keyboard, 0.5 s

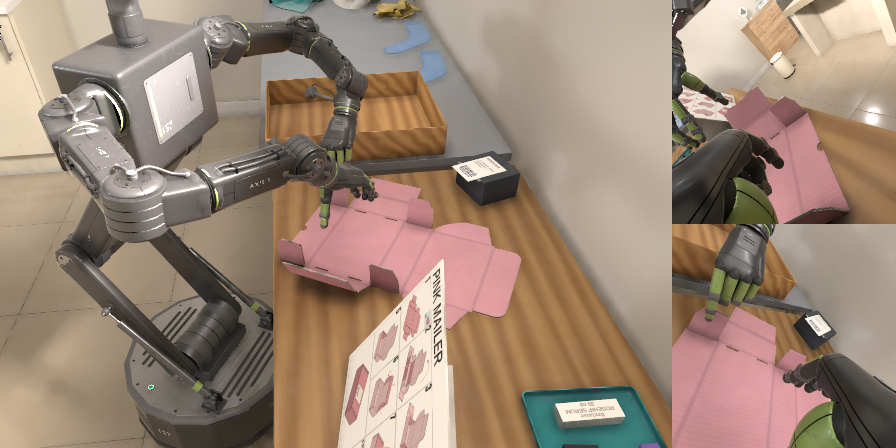R -7 697 927, 5 100 6, 65 -8 75, 96, tips 15 -12 123, 21 102 126, 4 106 125, -12 107 122, -27 102 103. L -32 757 1155, -2 99 -17, 33 17 93, 51, tips 15 -1 124, 15 -90 125, 6 -43 75, -10 -40 66, -21 -39 60. Base. Camera 1639, -2 62 78, 100 3 0

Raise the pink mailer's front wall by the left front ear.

R> d8 f85 w36 k3 e3 j3 L> a2 f9 w1 k1 l1 x26 thumb 1 -17 -14 index 0 9 -12
